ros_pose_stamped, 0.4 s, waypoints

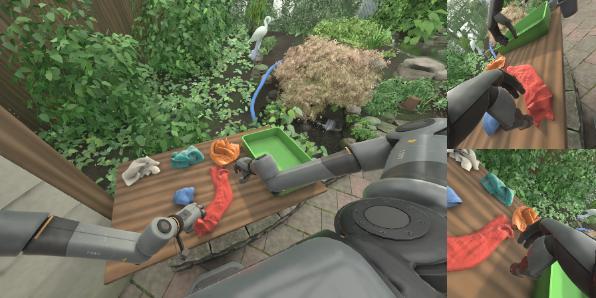R 469 -240 133, -1 0 -100, 100 9 -1, 45, tips 16 16 124, 26 77 125, 6 78 125, -15 78 121. L 349 15 86, 4 -3 -100, -61 79 -5, 49, tips 16 -14 123, 26 -79 125, 6 -80 125, -16 -80 121. Base. Camera 125 -27 747, 64 -23 -73, -33 -94 0
right_pose: {position: {x: 0.4695, y: -0.2396, z: 0.1329}, orientation: {x: -0.675, y: -0.738, z: 0.003, w: 0.002}}
right_gripper: {position: 0.0448}
right_thumb: {thumb_x: 0.0164, thumb_y: 0.0163, thumb_z: 0.1237}
right_index: {index_x: 0.0263, index_y: 0.0774, index_z: 0.1247}
right_middle: {middle_x: 0.0056, middle_y: 0.0778, middle_z: 0.1250}
right_ring: {ring_x: -0.0153, ring_y: 0.0778, ring_z: 0.1210}
left_pose: {position: {x: 0.3494, y: 0.0152, z: 0.0857}, orientation: {x: -0.325, y: 0.945, z: -0.020, w: 0.014}}
left_gripper: {position: 0.0486}
left_thumb: {thumb_x: 0.0162, thumb_y: -0.0144, thumb_z: 0.1235}
left_index: {index_x: 0.0265, index_y: -0.0793, index_z: 0.1246}
left_middle: {middle_x: 0.0056, middle_y: -0.0796, middle_z: 0.1247}
left_ring: {ring_x: -0.0155, ring_y: -0.0797, ring_z: 0.1210}
base: {forward: 0.0000, left: 0.0000, turn_left: 0.000}

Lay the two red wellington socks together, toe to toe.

right_pose: {position: {x: 0.4695, y: -0.2394, z: 0.1332}, orientation: {x: -0.675, y: -0.738, z: 0.003, w: 0.002}}
right_gripper: {position: 0.0451}
right_thumb: {thumb_x: 0.0166, thumb_y: 0.0166, thumb_z: 0.1237}
right_index: {index_x: 0.0262, index_y: 0.0772, index_z: 0.1247}
right_middle: {middle_x: 0.0056, middle_y: 0.0779, middle_z: 0.1249}
right_ring: {ring_x: -0.0152, ring_y: 0.0773, ring_z: 0.1210}
left_pose: {position: {x: 0.3401, y: 0.0121, z: 0.0840}, orientation: {x: -0.302, y: 0.953, z: -0.025, w: 0.015}}
left_gripper: {position: 0.0494}
left_thumb: {thumb_x: 0.0163, thumb_y: -0.0139, thumb_z: 0.1235}
left_index: {index_x: 0.0264, index_y: -0.0795, index_z: 0.1247}
left_middle: {middle_x: 0.0056, middle_y: -0.0791, middle_z: 0.1246}
left_ring: {ring_x: -0.0154, ring_y: -0.0795, ring_z: 0.1211}
